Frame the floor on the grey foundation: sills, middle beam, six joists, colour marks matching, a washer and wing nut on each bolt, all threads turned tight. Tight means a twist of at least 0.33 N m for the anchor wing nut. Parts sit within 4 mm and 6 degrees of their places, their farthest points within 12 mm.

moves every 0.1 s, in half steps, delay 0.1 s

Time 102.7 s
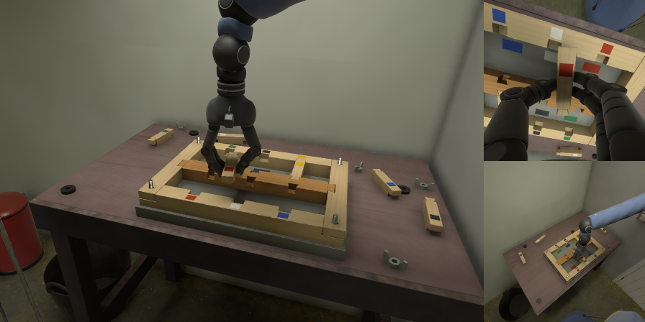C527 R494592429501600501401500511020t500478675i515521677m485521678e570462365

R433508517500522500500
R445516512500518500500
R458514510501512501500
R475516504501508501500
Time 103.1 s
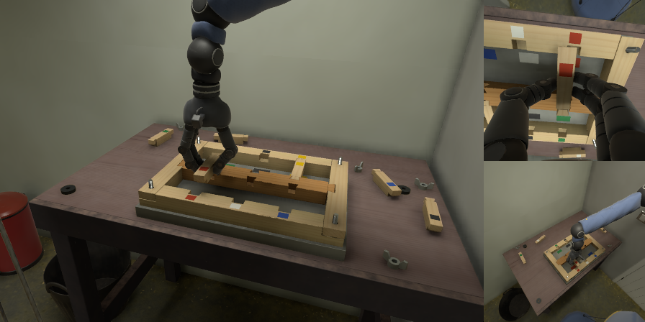C527 R482595433500600500403500526020t500478675i515521677m485521678e565466380

R489510500
hold
hold
hold
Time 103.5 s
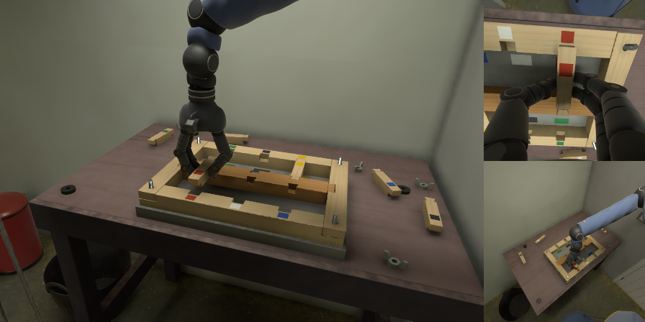C527 R480597434500600501404500528020t500478675i515521677m485521678e563468382

hold
hold
R496498499
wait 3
R499502499
R499508499501500501500
R499514499
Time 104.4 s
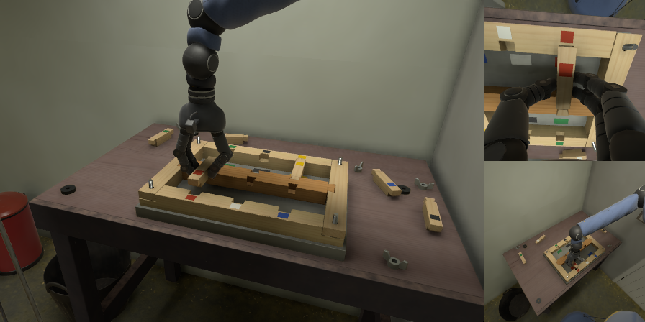C527 R479598434500600501404500528020t500478675i515521677m485521678e563468382

R499518499500498503500
R497518500
R497518500501500501500
R496516499
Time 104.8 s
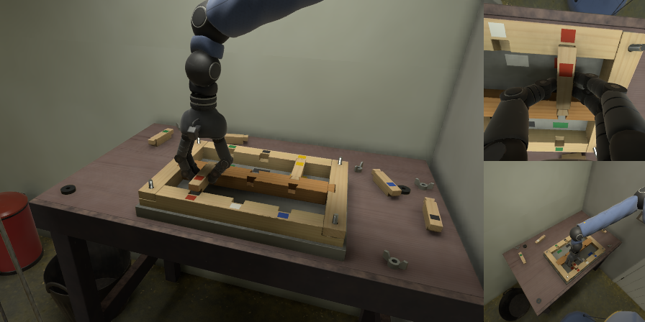C527 R480602434498600501404498527020t500478675i515521677m485521678e563471381

R497514497
R499514499
R499516499
R499514499e497506500
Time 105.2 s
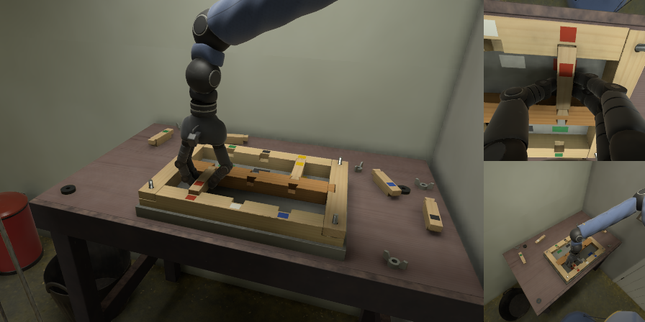C527 R480606434498600501404498528020t500478675i515521677m485521678e563473381

R496512499e499502501
hold
R497502497
hold
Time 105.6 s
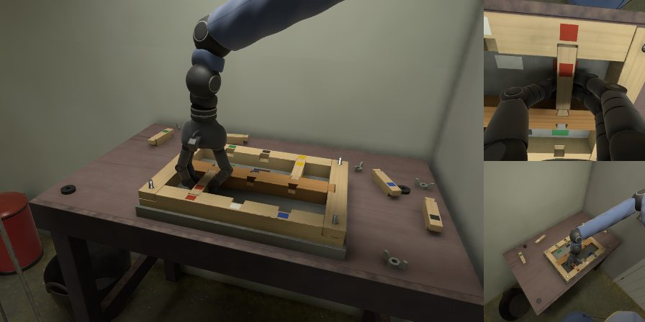C527 R480608434498600501404498528020t500478675i515521677m485521677e563474382

hold
R497500497t500514495i500488496m500489496
R497498497t500500501i500499500m500499500
Rt500499500i500501500m500501500
R497496497t500497500i500502500m500502500
R497486497t500497500i500503500m500503500
R499472499t500492500i500508500m500509500
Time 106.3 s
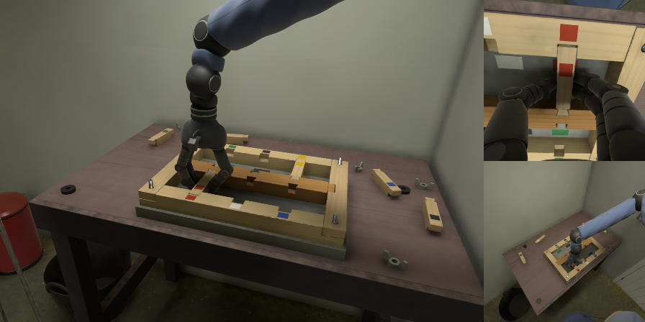C527 R480608434498600501404498528026t500475676i515524678m485524678e563474382

R497448500t500492500i500508500
R493432507
R476440541
R458464575499502499500e463480575
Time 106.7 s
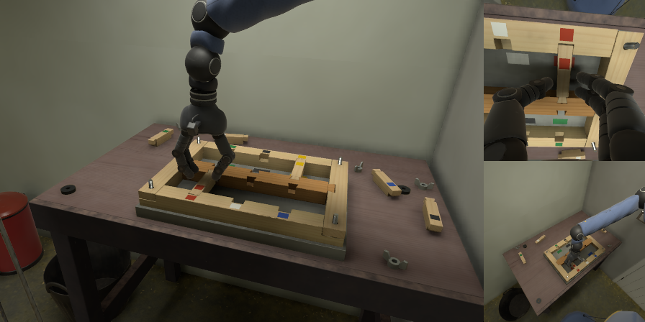C527 R479597435498600502404497528042t500467676i515531678m485532678e564469380

R447484598
R446492603499504499500
R447494601
R447494598501504499500e440502583
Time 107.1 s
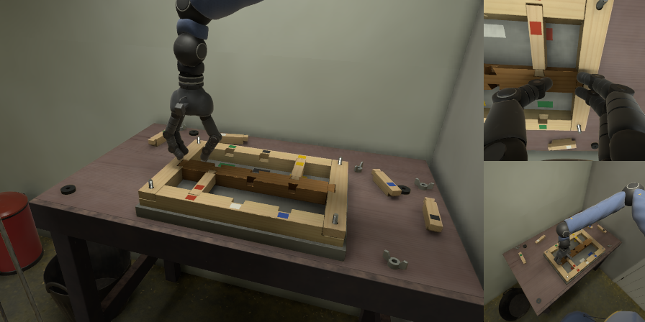C527 R469594455498600501405498530043t500467676i515532678m485532678e554467398

R447496596e437502580
R446496600501502499500e434506578
R446496600501504499500e432508573
R445496601e429508571
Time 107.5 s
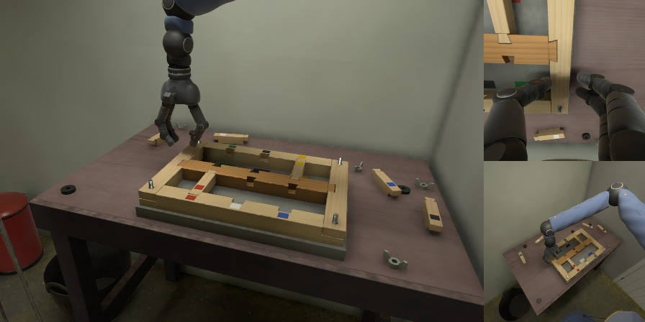C527 R459594476499600500405499531043t500467676i515532678m485532678e541467415

R447496601e432502565
R447498598503502500500e429504562
R447498598501504499500
R449496597
